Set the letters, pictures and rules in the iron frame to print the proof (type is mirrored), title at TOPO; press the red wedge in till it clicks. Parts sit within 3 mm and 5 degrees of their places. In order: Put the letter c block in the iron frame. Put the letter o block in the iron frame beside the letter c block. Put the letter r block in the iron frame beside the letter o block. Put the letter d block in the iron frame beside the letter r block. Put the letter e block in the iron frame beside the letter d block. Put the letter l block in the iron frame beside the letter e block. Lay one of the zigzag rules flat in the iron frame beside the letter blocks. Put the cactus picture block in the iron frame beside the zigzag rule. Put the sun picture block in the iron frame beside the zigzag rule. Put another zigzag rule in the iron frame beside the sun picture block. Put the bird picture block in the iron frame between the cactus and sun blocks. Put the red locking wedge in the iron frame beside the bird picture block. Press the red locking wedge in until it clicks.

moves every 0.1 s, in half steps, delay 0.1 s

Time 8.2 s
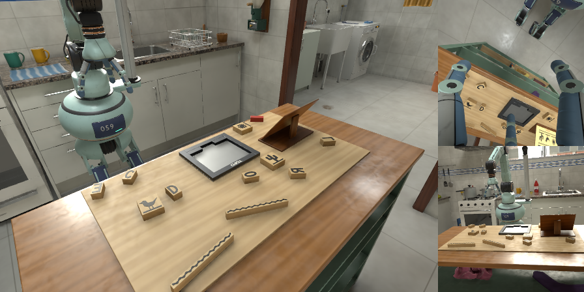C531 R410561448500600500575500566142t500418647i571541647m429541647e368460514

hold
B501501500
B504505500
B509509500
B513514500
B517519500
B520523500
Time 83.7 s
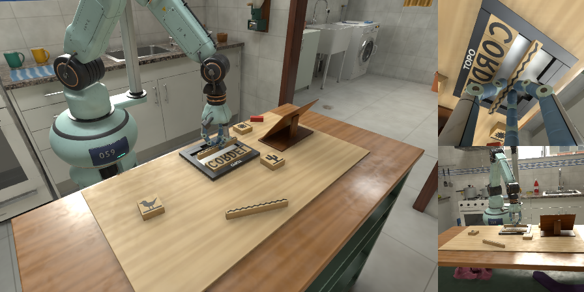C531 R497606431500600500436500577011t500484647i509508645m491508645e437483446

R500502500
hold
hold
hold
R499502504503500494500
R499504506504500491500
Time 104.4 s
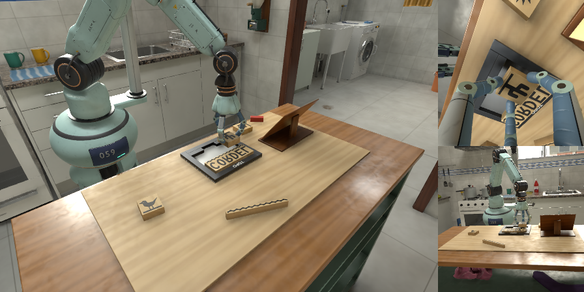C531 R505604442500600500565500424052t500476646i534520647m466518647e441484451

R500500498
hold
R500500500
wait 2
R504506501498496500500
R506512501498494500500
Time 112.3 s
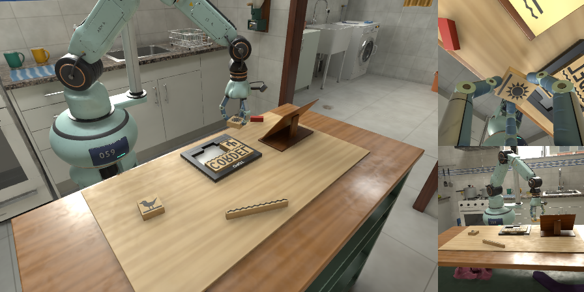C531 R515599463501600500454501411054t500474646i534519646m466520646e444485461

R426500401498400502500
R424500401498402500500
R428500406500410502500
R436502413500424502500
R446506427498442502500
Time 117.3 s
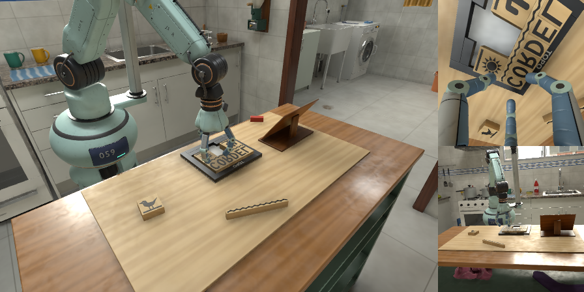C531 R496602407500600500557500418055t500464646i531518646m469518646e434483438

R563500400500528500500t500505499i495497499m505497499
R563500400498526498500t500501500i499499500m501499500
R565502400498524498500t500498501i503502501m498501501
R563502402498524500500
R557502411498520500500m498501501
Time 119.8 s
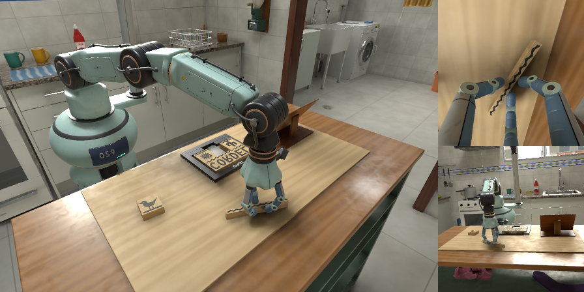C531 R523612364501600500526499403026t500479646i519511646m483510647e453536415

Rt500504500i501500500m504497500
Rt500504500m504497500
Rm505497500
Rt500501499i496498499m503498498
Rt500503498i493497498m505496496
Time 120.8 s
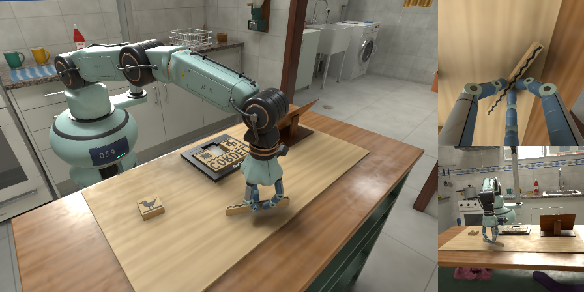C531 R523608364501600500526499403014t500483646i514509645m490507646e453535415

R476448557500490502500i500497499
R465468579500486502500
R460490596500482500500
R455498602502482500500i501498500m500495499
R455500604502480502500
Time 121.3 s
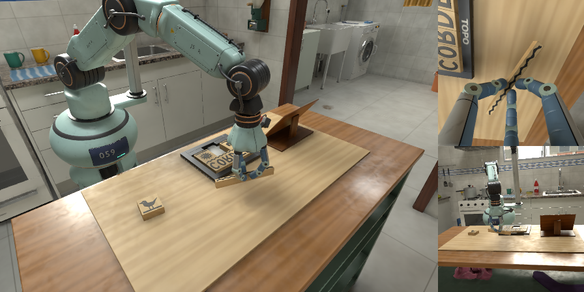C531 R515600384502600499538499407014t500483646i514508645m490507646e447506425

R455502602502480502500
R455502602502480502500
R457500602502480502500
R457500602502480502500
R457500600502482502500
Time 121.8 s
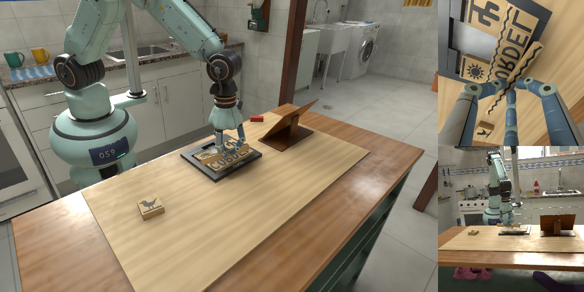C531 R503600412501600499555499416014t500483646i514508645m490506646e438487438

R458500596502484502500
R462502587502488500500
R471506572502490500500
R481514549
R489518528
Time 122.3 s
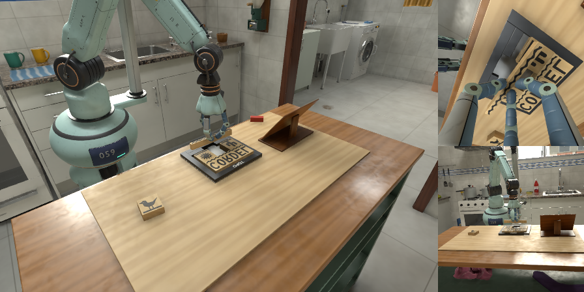C531 R493601435501600499565499424014t500483646i514508645m490506646e432478448

R494518513
R497512504
R500506500
R500502498
hold
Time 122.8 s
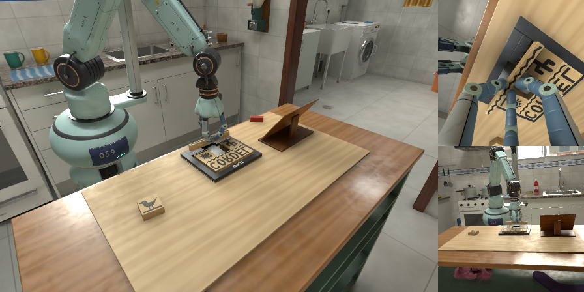C531 R491604438500600500565500424014t500483646i514508645m490506646e433478449

hold
hold
R502504500500494498500
R502508500502488498500
R500510500502492498500
R500512498
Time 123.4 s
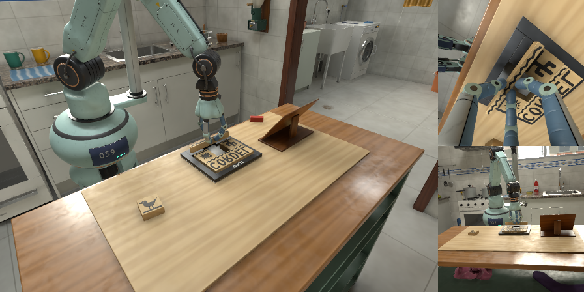C531 R492605438501600501569500427014t500483646i514508645m490506646e433479449

R505508495498500502500
R507504493
R507506497497500504500
R502508500495500505500
R504506503
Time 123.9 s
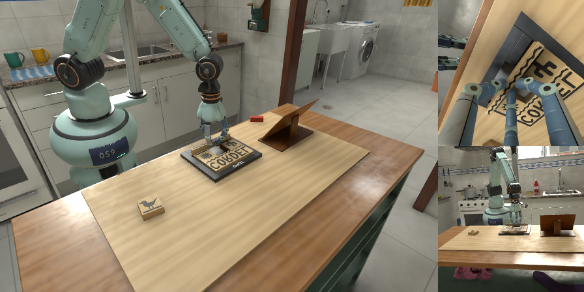C531 R493607436499600499569500428014t500483646i514508645m490506646e436480448

R504504503
R502508500502500498500
R500512500505500497500
R498512500503500494500
R498508500503500496500
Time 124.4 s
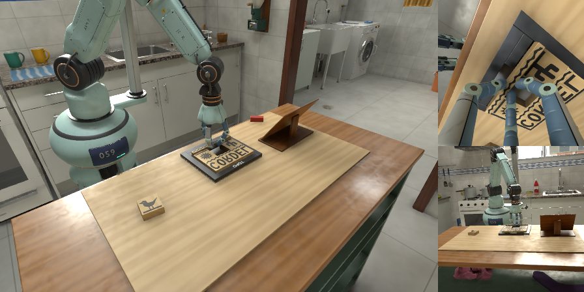C531 R493610437500600500569500428015t500483646i514508645m489506646e437482448

R498506500502500498500
hold
hold
hold
Rt500502499m500498499
Rt500500499i499500500m501500500
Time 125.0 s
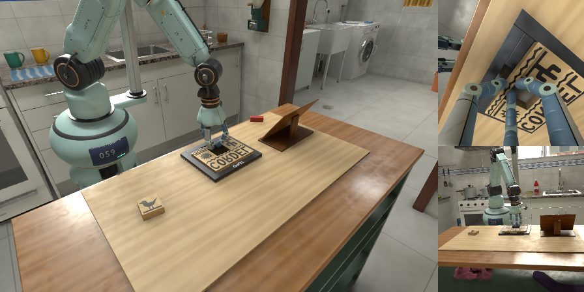C531 R493611437501600501569500427015t500483646i515509645m489506646e437482447

Rt500498500i502501500m498501500
Rt500496500i504502500m496502500
Rt500496500i505502500m495502500
Ri503502500
Ri501501501m494503501
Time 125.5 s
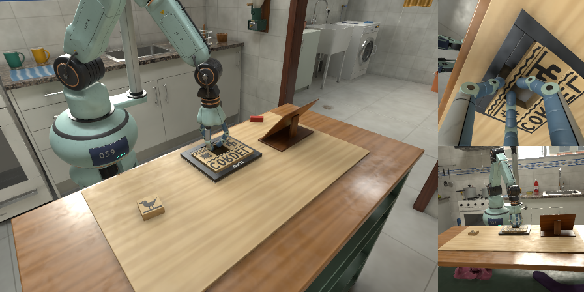C531 R493611437501600501569500427023t500478646i518510645m486508646e437482447

hold
R500490502m497502500
R500472502
R500468500i501500500m499500500
hold
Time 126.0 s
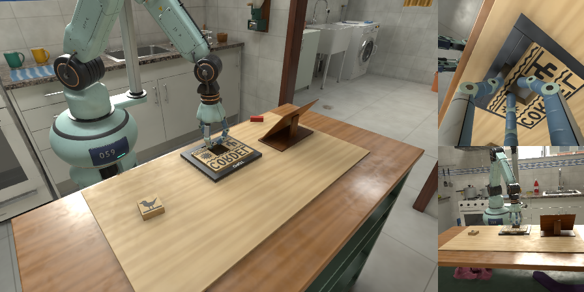C531 R493607437501600501569500428028t500478646i518511646m481511646e435480448

Ri501501500m499500500
R500500500
Rm499501500
R495492493t500487500i511506500m489507500
R489480482t500475500i521512500m479512500
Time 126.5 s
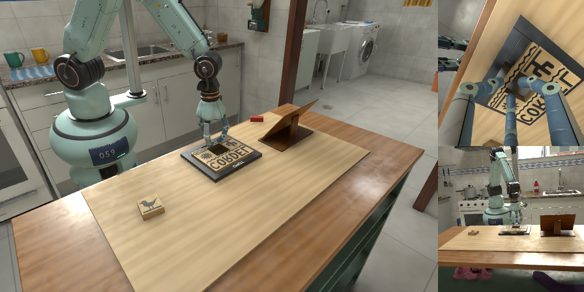C531 R493606437501600501569500428029t500477646i519512646m480511646e434479448

R475476457500504500500t500473500i524514500m476514500
R456488427500506500500i518510500
R443498408500508500500
R441500402500510502500t500497500
R441500400498512502500
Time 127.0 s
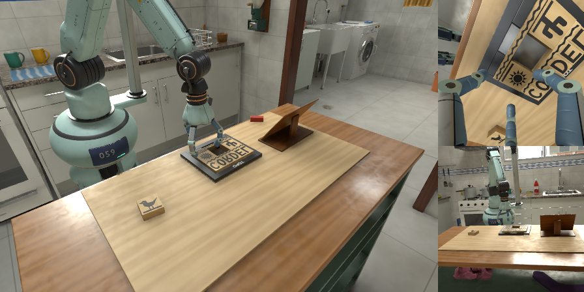C531 R482602419501600501565500424086t500449646i544525647m456525646e427476443

R441500400498512502500
R441500402498512502500
R441500402498512502500
R440500404498512502500
R440500404498512502500
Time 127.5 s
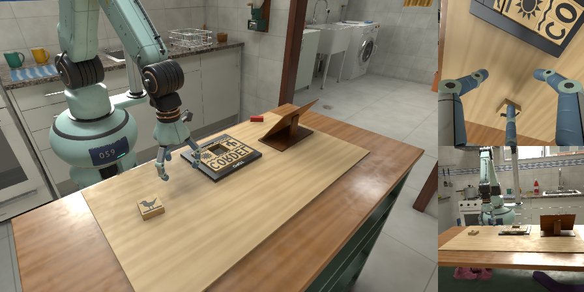C531 R466602392501600501556500417087t500448646i545526646m455526646e421477433

R445502409500510502500
R455502423500506502500
R464506441498504502500
R477512461
R486512479
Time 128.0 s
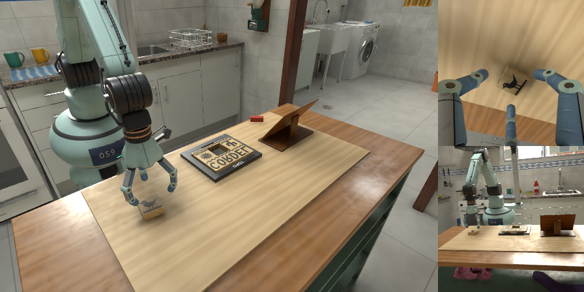C531 R454603371500600500550500413087t500448646i545526646m455526646e416481423

R496508491
hold
hold
hold
hold
R500512502t500505500i496497500m505497500
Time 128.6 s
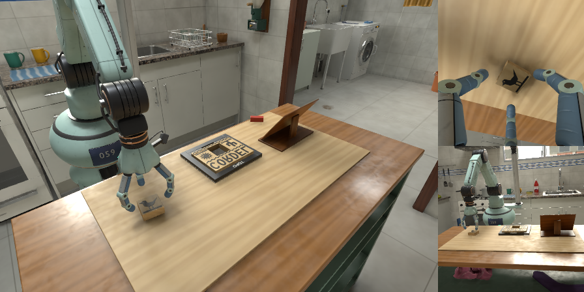C531 R453605369500600500550500414087t500448646i545526646m455526646e417482421

R499524506
R499530506t500505500i496498500
R500528502t500505500i495498500m504497500
R500520500t500505500i496498500m504498500
R500512500t500505500i496498500m504498500
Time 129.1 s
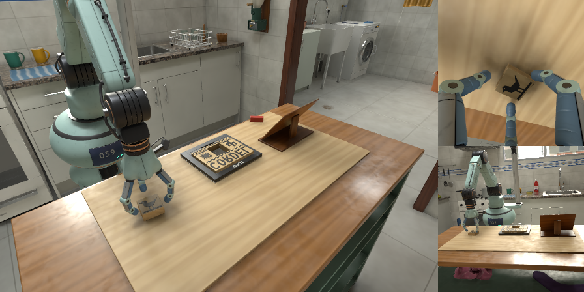C531 R453610370500600500550500414077t500454646i540523646m460523646e418484419

R500506500t500505500i496497500m504498500
Rt500505500i496497500m504498500
Rt500505500i496497500m504498500
Rt500505500i496498500m504498500
Rt500505500i500501500m499500500
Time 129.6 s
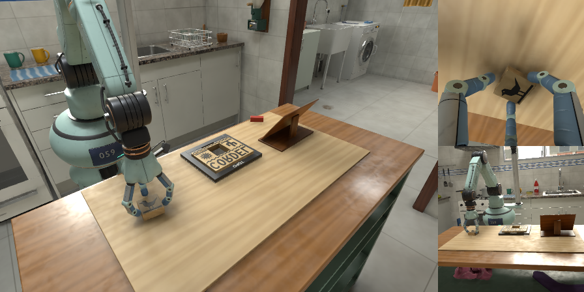C531 R453612370500600500550500414064t500461646i535520647m465520646e419485418

Rt500505500i500501500m499501500
Rt500505500
Rt500505500
Rt500505500
Rt500505500
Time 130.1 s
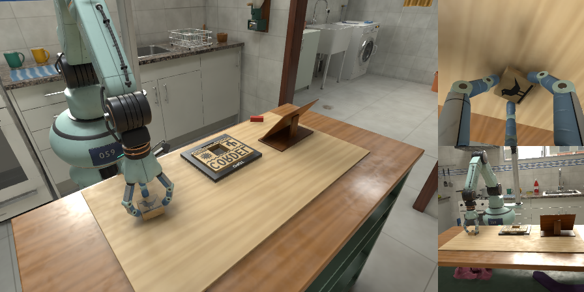C531 R453612370500600500550500414059t500469646i535520647m464521647e419485418

Rt500505500
Rt500505500
Rt500505500
Rt500505500
Rt500505500
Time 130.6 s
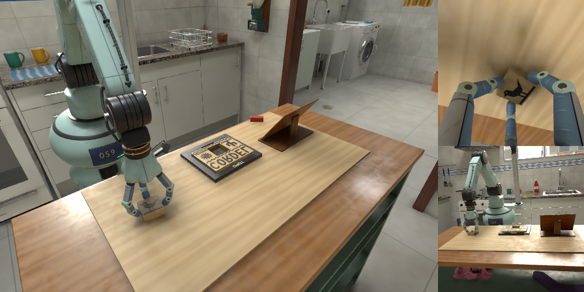C531 R453612370500600500550500414055t500476647i535520647m464521647e419485418

Rt500505500
Rt500505500
Rt500505500
Rt500505500
Rt500506500
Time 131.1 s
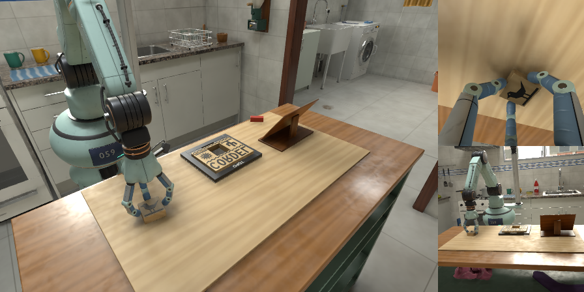C531 R453612370500600500550500414050t500483647i535520647m464521647e419485418

Rt500506500
Rt500506500
Rt500506499
Rt500506499
Rt500503498i497498499m503498499
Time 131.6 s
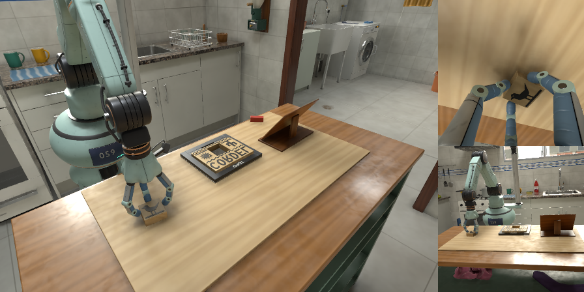C531 R453612370500600500550500414045t500491647i535520647m464521647e419485418

Rt500503498i493496499m506496499
hold
Rt500503499m506497499
hold
hold
R500472502500496500500
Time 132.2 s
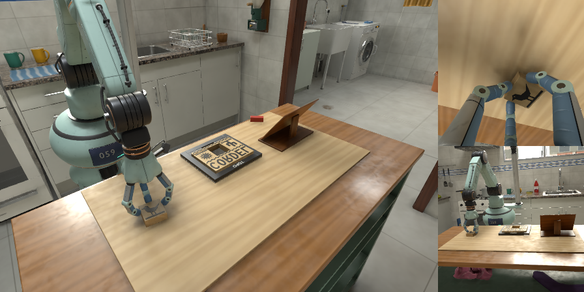C531 R453612370500600500550500414040t500494646i534519647m465519646e419485418

R503444505500486500500
R520440524500454500500
R541454544500420500500
R553472556500404500500
R553492556502404500500
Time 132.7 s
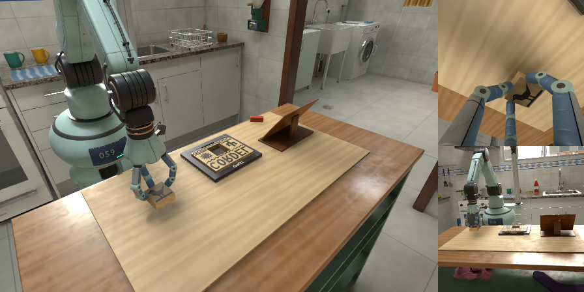C531 R457601375500600500577500436040t500495646i534518647m465519646e417479425

R549500554502404500500m506498499
R548500551500402500500
R546500551500402500500
R544500551500402500500
R544500549500402500500
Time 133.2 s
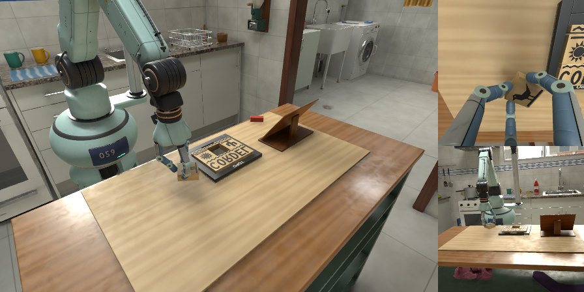C531 R470599390500600500597500524039t500495646i534518647m465519646e422478432

R542500546500402500500i494498499
R544500549502402500500t500501499
R546500549502402500500
R546500549500402498500
R546500551500404498500
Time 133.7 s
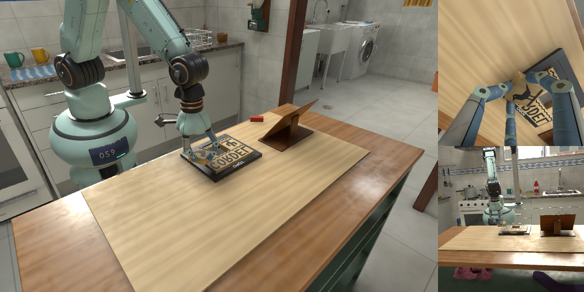C531 R483600404499600500538500593040t500495645i534518647m465519646e427479437

R549500556500404500500
R552500558500404500500
R552502558500416500500
R548504551500432498500
R536512539500456498500
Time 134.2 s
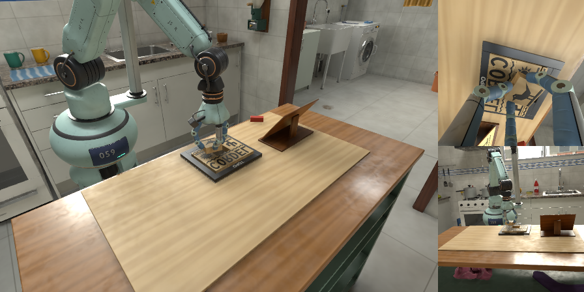C531 R496600419499600499453500588040t500495645i534518647m465519646e434481442

R522516524500480500500
R510514512
R502510502
R500506500502500498500i494499498
hold
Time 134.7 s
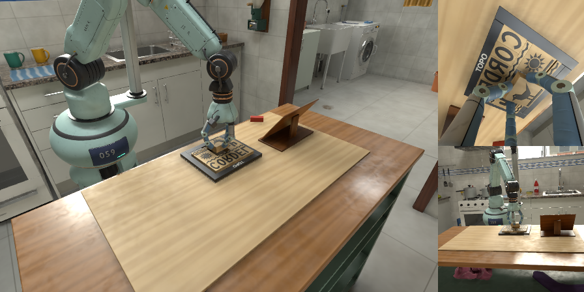C531 R502603425499600499435500576040t500495645i534518647m465519646e438484444

R500500498500500500500
hold
R500500500
Rt500501500
Ri494498499
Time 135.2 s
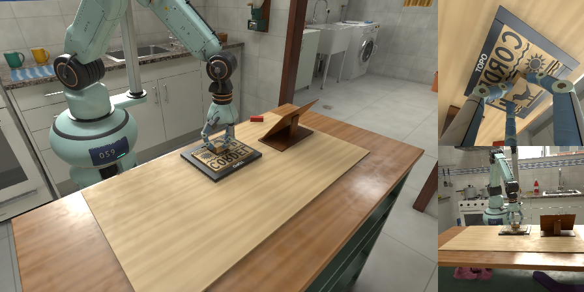C531 R502603425500600500435500576040t500495645i533519646m465519646e439485444

hold
R500502500502500500500
R502506498515500505500
R507510495529500507500m507499499
R507512495528500505500
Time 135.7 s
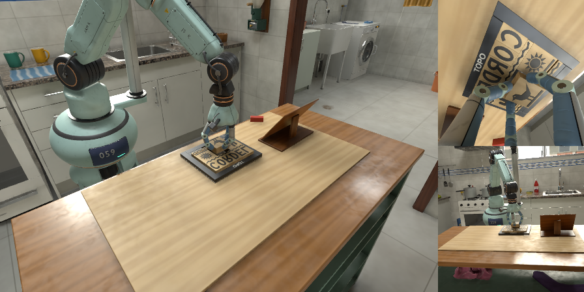C531 R502604425497600508435492576040t500494646i533519646m465519646e440486443

R503510496516500501500
R499504494506500499500m506498499
R497502493
R498504498492500501500
R501506504482500501500
